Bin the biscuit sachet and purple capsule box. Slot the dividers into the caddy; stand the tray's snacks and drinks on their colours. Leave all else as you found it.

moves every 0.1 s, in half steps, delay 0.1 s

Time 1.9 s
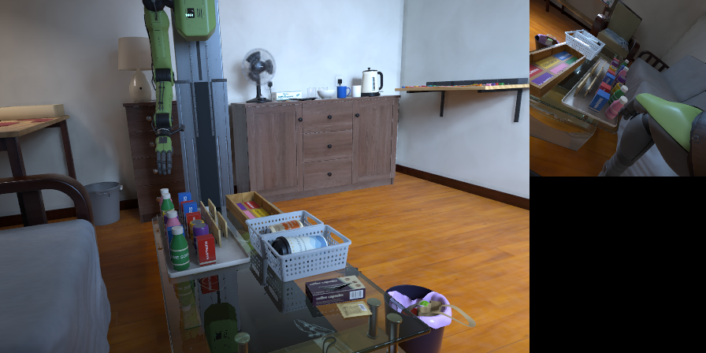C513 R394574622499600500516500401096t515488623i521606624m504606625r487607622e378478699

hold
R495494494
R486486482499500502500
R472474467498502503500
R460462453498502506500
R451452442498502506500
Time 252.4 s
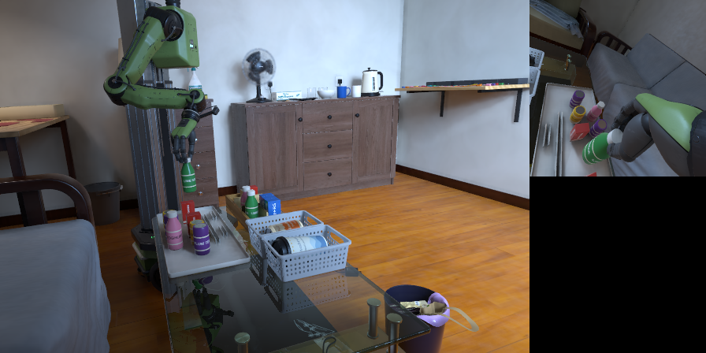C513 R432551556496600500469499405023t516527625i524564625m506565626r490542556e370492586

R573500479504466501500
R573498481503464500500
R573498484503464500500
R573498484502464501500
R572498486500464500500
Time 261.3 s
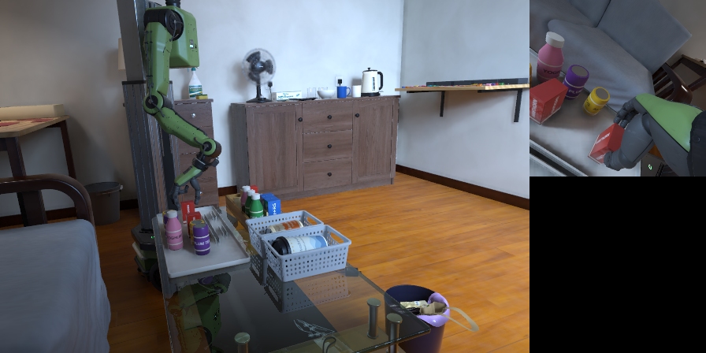C513 R422596569497600505406499466049t515515624i524579625m507579625r490541566e395507605

Rt500504500i500495500m500495500
Rt500504500i500495500m500495500
Rt500499500i499500500m500499500
Rt500505499i500499499m500498499r500500499
Rt500510499i500497500m500497499r500500497
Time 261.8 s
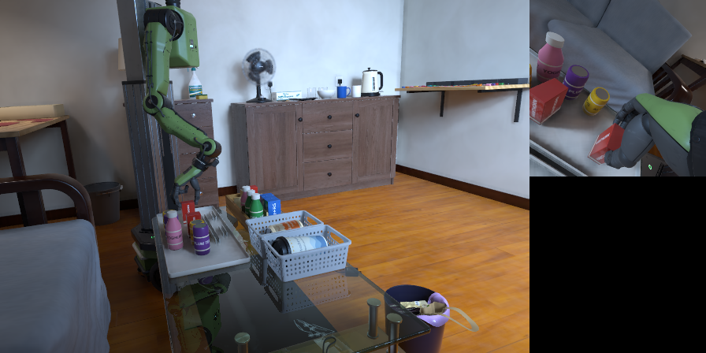C513 R422596569497600505406499466045t515516624i523576625m506575625r490541566e395507605

Rt501513498i500495499m500495498
R502498501t501511499r500500497
R502486501499500502500t501511498i499493499m500493498r500500497
R503472502r500500497
R510458510497500500500m499494499r500500497
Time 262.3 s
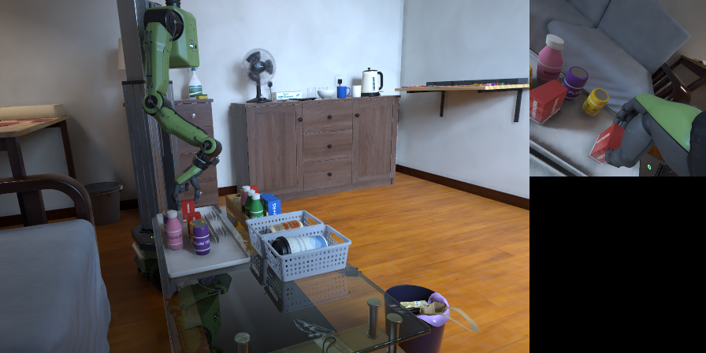C513 R423593569497600505406498466042t515517624i524575625m507575625r490541561e393507605

R520446520495502496500t500512498r500500497
R536442536493508490500
R549444555491514481500r500501498
R557448564492516477500
R556452566496518475500
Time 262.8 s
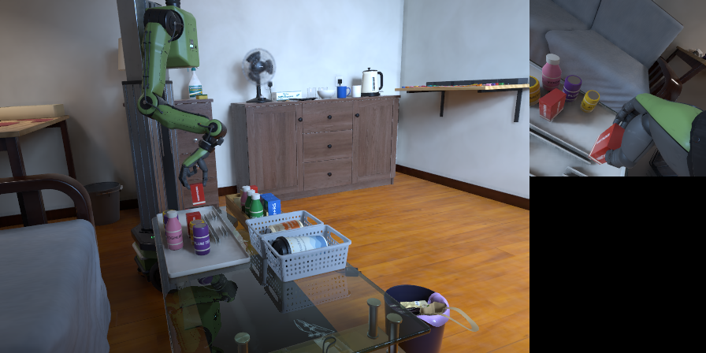C513 R434578580509600498404508475042t515517624i523574625m506575625r490541557e388508610

R553456563496520475500r500501499
R548460557498518476500
R535470543500514483500
R522482528501510488500
R512492514
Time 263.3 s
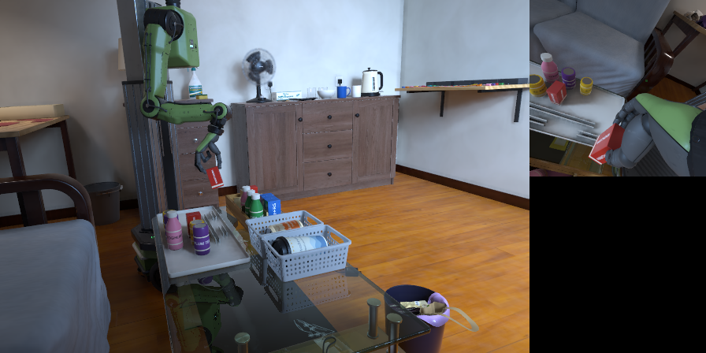C513 R445569592526596493404525488042t515517624i523574625m506575625r490542556e388510617

R504498505
hold
hold
B500500504
B500500516
B500500534
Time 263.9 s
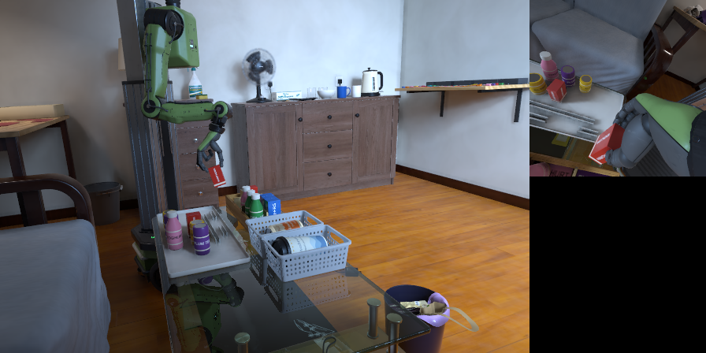C513 R447568594527596494404526487042t515517624i523574625m506575625r490542556e389510618

R502500501 B500500550
B500500560
B500500565
R500498500 B500500564
B500500558
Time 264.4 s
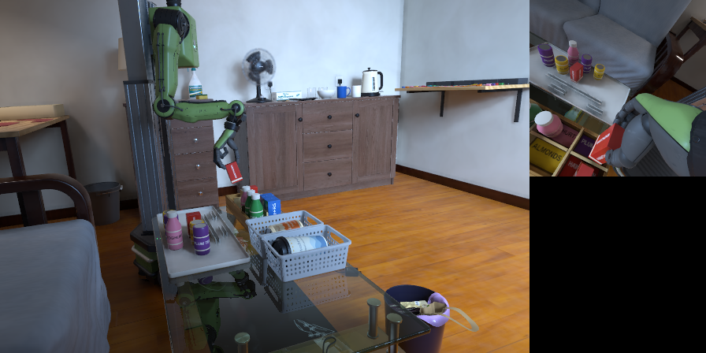C513 R465568609528596500410526467042t515517624i523574625m506575625r490542556e402510619

B500500547
B500500532
B500500515
R498500499
hold
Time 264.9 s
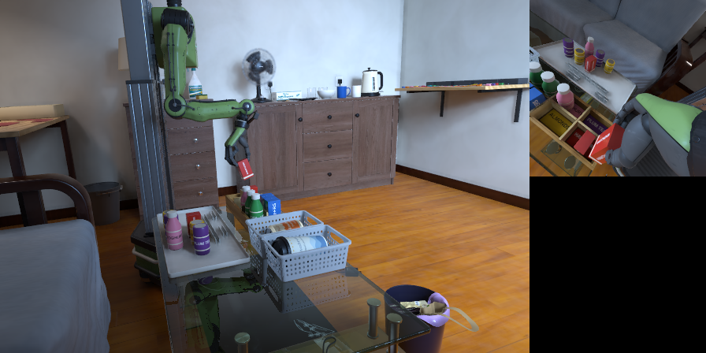C513 R472568617528596503414526457042t515517624i523574625m506575625r490542556e409510621

hold
hold
R504510501499504504500
R508522503500508507500
R509526504499510509500
